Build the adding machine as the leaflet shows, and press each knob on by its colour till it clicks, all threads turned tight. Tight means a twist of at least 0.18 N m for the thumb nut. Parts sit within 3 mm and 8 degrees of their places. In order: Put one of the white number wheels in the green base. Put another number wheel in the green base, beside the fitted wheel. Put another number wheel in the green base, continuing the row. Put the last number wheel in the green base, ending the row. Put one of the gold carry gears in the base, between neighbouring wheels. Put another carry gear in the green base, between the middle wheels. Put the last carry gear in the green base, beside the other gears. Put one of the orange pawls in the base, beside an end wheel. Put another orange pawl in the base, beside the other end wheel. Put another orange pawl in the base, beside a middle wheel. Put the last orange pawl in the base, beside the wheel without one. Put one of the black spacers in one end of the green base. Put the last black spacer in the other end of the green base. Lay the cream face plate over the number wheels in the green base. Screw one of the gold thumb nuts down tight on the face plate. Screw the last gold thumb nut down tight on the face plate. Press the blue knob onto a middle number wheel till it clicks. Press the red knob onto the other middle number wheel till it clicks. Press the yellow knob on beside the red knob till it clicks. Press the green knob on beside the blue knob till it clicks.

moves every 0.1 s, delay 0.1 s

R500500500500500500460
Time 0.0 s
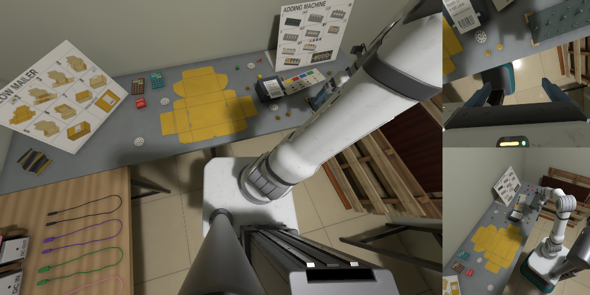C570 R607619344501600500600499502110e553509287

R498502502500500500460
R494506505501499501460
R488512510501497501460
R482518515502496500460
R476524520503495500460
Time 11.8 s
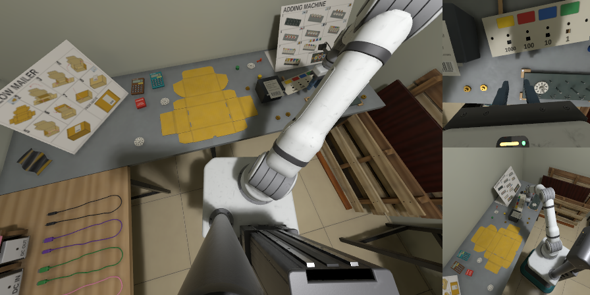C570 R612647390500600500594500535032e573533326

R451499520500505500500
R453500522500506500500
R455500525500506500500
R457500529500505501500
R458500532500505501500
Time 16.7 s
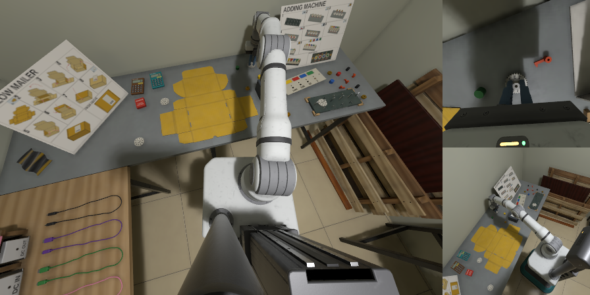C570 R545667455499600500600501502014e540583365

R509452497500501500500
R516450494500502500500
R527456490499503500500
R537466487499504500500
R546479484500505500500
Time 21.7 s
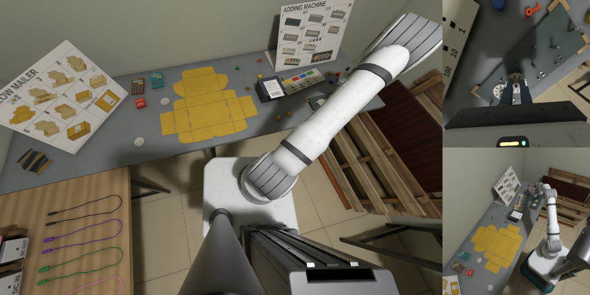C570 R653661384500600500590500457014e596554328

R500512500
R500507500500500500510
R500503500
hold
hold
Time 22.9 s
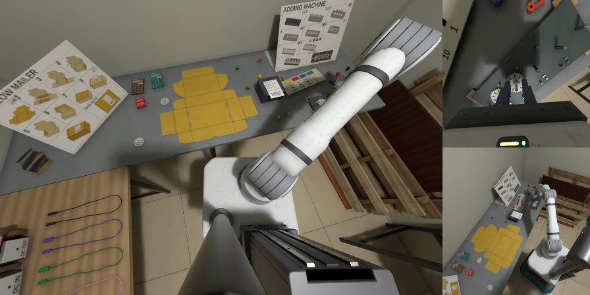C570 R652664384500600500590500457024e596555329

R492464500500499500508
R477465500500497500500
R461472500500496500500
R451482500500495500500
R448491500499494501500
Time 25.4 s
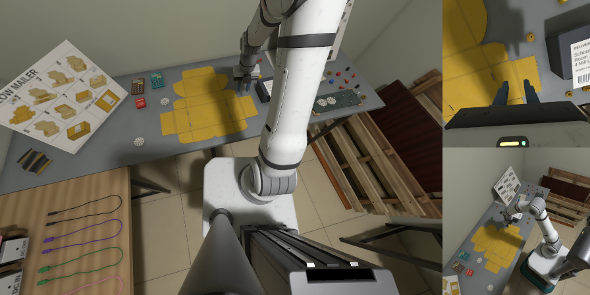C570 R522647385501600500600499506032e530521321

R447500501500494501500
R447500501500494501500
R447500501500494500500
R446500500500493500500
R446499501500493501500
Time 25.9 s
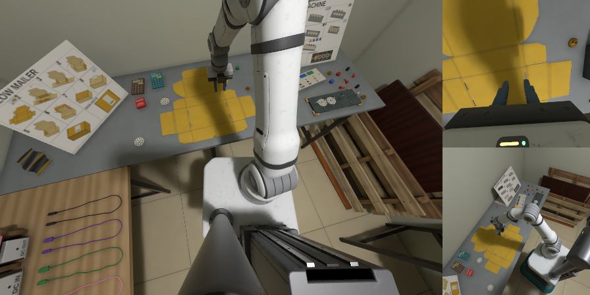C570 R493647385501600500599499517032e517523322

R447500500499494501500
R447500501500494501500
R447500501500494500500
R446499500500494500500
R446500500500494501500
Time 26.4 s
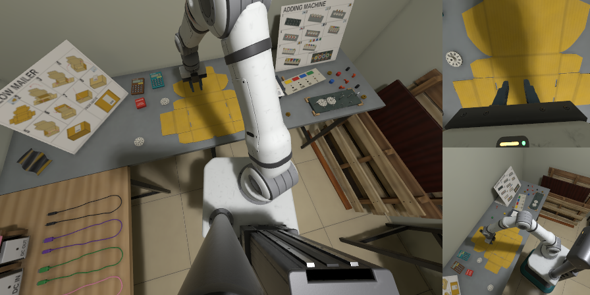C570 R463647385501600500596499529032e502529323

R447500501500494501500
R447500501500494501500
R447502500500494501500
R448506500500494500500
R452513501500495500500
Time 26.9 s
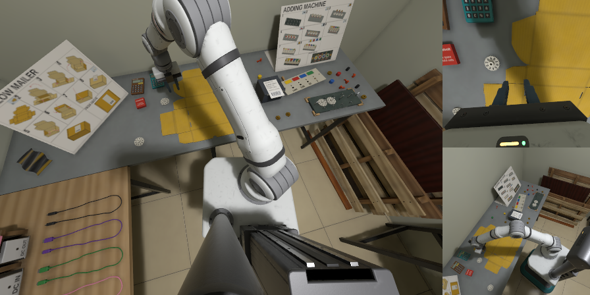C570 R431648386501600500591500541032e484542326

R459521501500496501500
R473525500500497501500
R486526500
R495520500
R499513501
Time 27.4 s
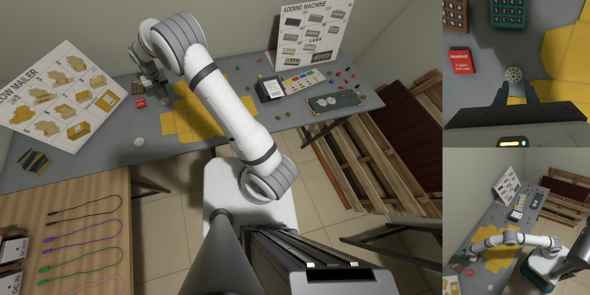C570 R418660385501600499589500545032e475553328

hold
R500501500
R500499500500499500500
hold
hold
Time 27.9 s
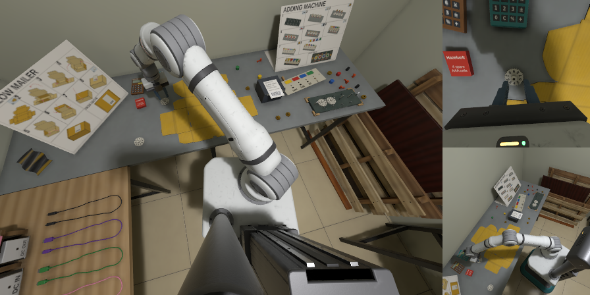C570 R418662386500600499589500545032e474555329

R498504499501500500493
R496508499
R496510499
R497511500
R499511500
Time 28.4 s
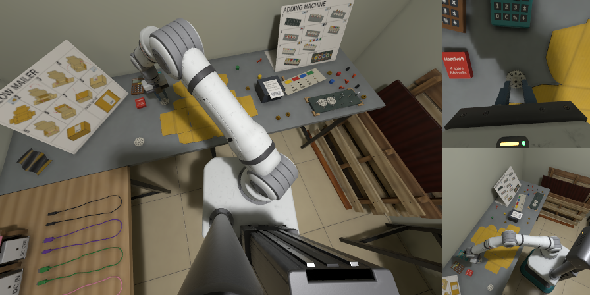C570 R417666385500600500589500545025e473557329

R499509500
R500507500
R500506499
R500504499
hold
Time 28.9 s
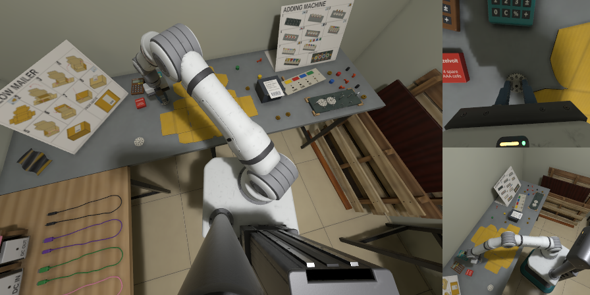C570 R416670385500600500589500545025e472559330

hold
R501500500500500500475
hold
hold
hold
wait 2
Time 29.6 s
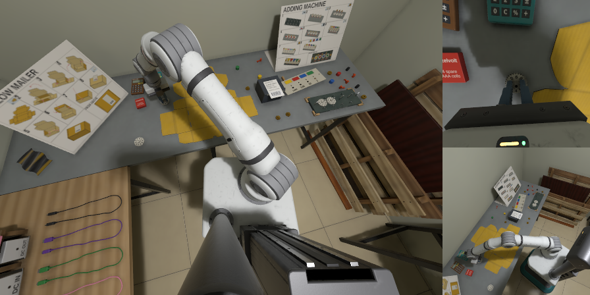C570 R416670385500600500589500545014e471559330

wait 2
R500493500
R500485500
R502472500
R507462500500501500500
R519459500500502500500
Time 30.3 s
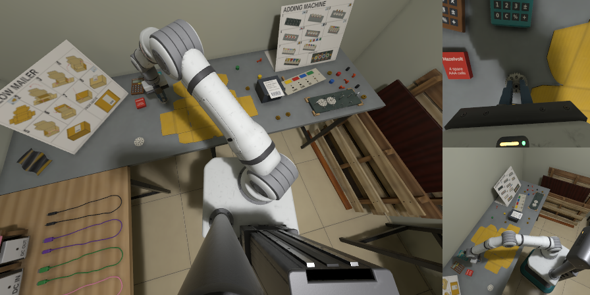C570 R417664385500600500589500545014e473556329

R533464499500502500500
R544475500500503500500
R551486500500504500500
R553495500499504500500
R554498499499504499500
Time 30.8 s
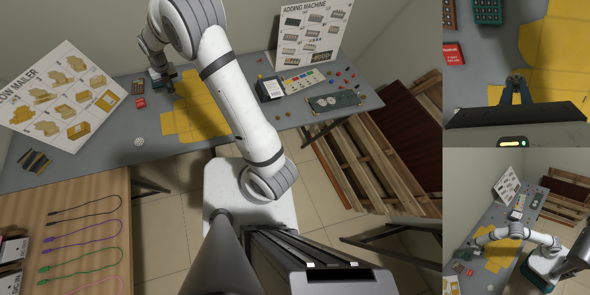C570 R435648386499600501591500541014e487539325

R554499500500504499500
R554500500500504500500
R554500500500503500500
R554500500500503499500
R554500500500504499500
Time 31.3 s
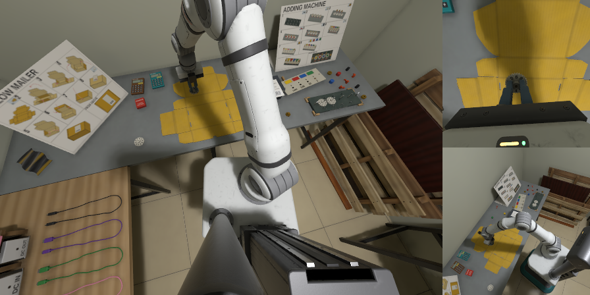C570 R465648386499600500594501534014e502529323

R553500500500504499500
R553499500500504500500
R554500499500504500500
R554500499500504499500
R554500500500504499500
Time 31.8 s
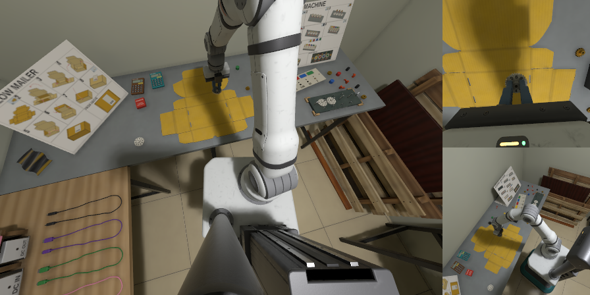C570 R495647386499600500596501527014e517523322

R553499500500504499500
R554499500500504500500
R553500501500503500500
R553500501500503499500
R554500500500504499500
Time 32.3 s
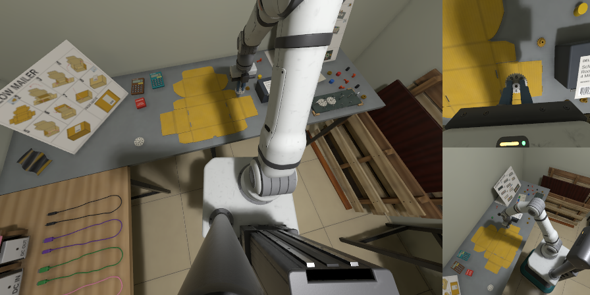C570 R527648386499600500598501520014e533521321

R554500500500504499500
R554500500500504500500
R553500501500504500500
R553499501500504499500
R553499501500504499500
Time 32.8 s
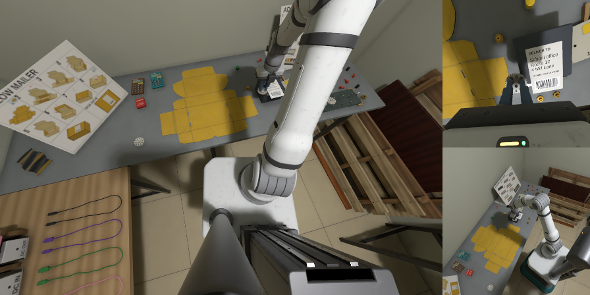C570 R554648386499600500599501513014e544522322

R553500500500504499500
R554500500500504500500
R554500500500503500500
R554500500500503499500
R554500501500504499500
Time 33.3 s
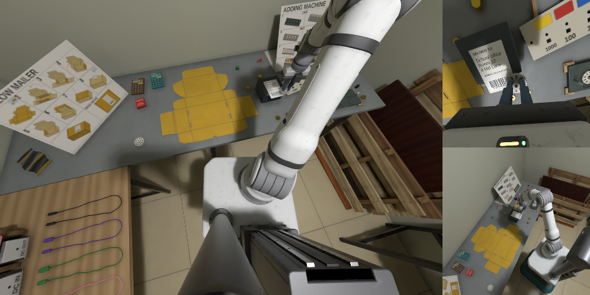C570 R583648386499600500600501506014e558525323

R553500501500504499500
R553500501500504500500
R554500500500504500500
R554500500500504499500
R554500501500504499500
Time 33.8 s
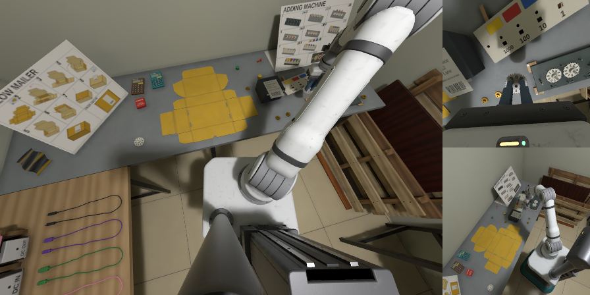C570 R613648387499600500600501499014e572532324

R553500501500504499500
R554500501500504500500
R554500500501503500500
R553501500501503499500
R551505500500504499500
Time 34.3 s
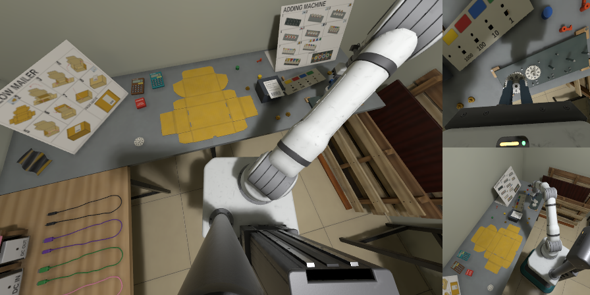C570 R643648387499600500600501492014e588544326

R547509501500504500500
R536514501
R524517500500501499500
R512515500500501499500
R505511501
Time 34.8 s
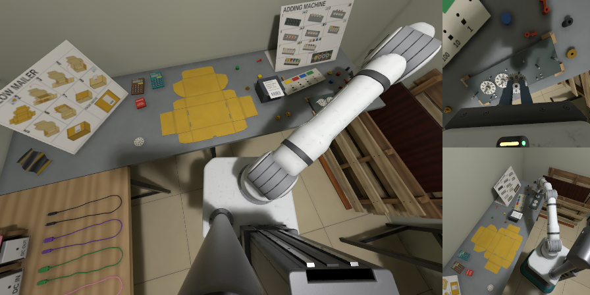C570 R664654387499600500599501487014e601560328

R501505500
R499502500
hold
hold
hold
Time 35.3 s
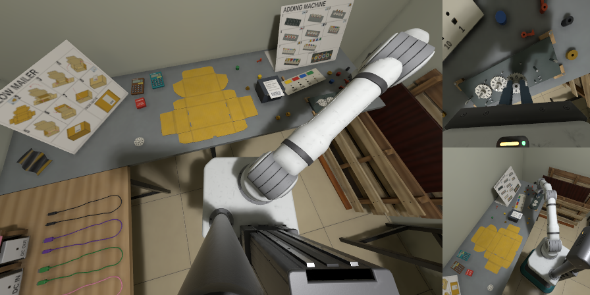C570 R666657387500600500599500486014e602562329

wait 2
R500501500
R500503501
R500504501
R500504501
R500504500
R500504500
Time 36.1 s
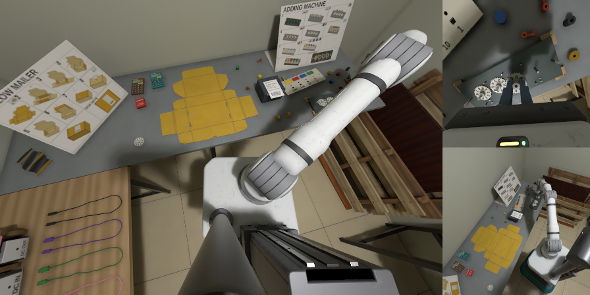C570 R666658387500600500599500486014e602564329

hold
hold
hold
R500504500
R500508500
R500513500
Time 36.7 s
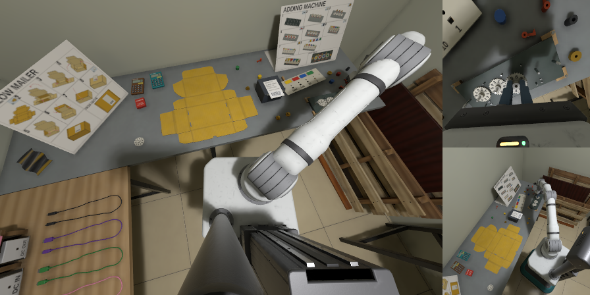C570 R666660387500600500599500486014e602564330

R500515500
R501512500
R501507500500500500510
hold
hold
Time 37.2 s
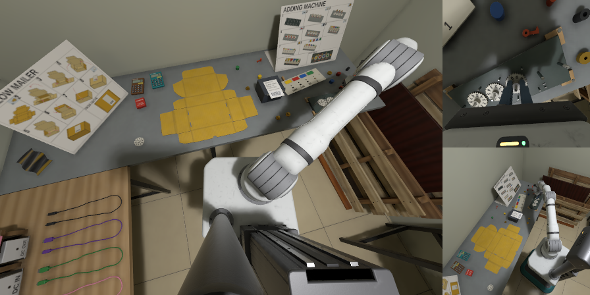C570 R666666388500600500599500486014e603568331

hold
hold
hold
R500493500
R499485499
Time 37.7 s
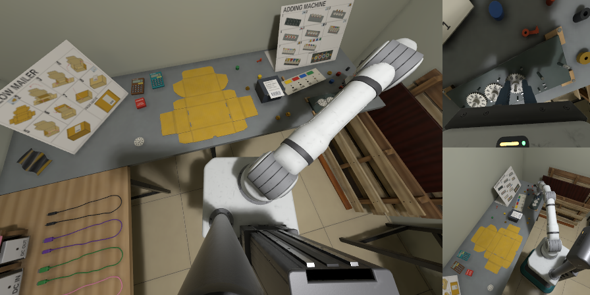C570 R666666387500600500599500486024e603568330

R494474498
R487466497500499500508
R471470493500497500500
R456481489500496500500
R449491488500495500500
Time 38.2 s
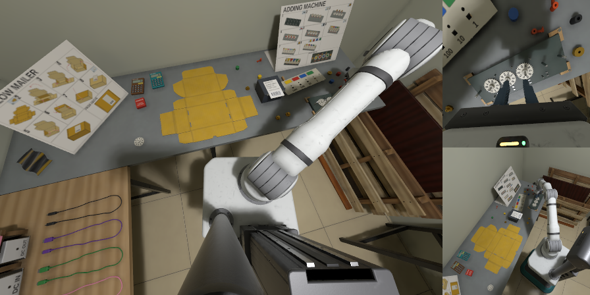C570 R657653385500600501599500489032e597555327

R447496487500495500500
R447499487499495500500
R447499487499495500500
R447500487500495501500
R447500487500495501500
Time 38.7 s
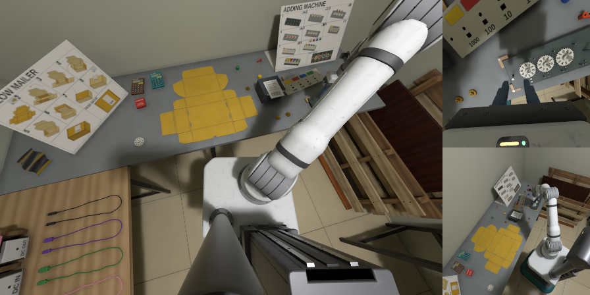C570 R628651378501600500600499498032e582536322

R447500487500495501500
R447500488500495501500
R447500487499495500500
R447499487499495500500
R447499488500495501500
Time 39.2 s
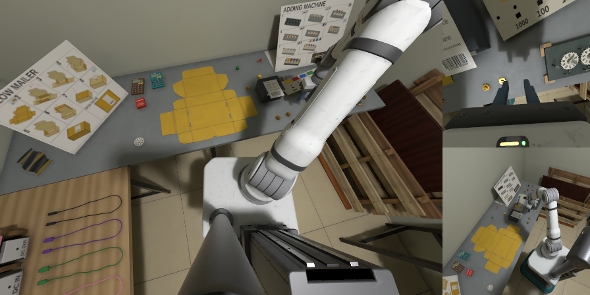C570 R599651372501600500600499508032e566525318

R448500487500495501500
R448500487500495501500
R447500487500495500500
R447500487500495500500
R447500488500495501500
